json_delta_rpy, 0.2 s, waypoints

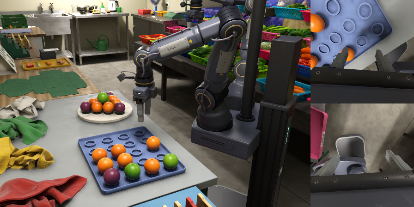R 384 -225 330, 0 0 -100, 0 -100 0, 110. L 208 469 118, 1 0 -100, 29 -96 0, 64. Base. Camera -442 1309 586, 54 -76 -37, -81 -58 0

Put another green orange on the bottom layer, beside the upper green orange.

{"right": {"position": {"x": 0.0, "y": 0.0, "z": 0.1}, "rotation": {"roll": 0.0, "pitch": -0.1, "yaw": 0.0}}, "left": {"position": {"x": -49.5, "y": 22.8, "z": -9.8}, "rotation": {"roll": 0.1, "pitch": 0.3, "yaw": 0.1}}, "base": {"forward": 0.1, "left": -0.1, "turn_left": 0.0}}
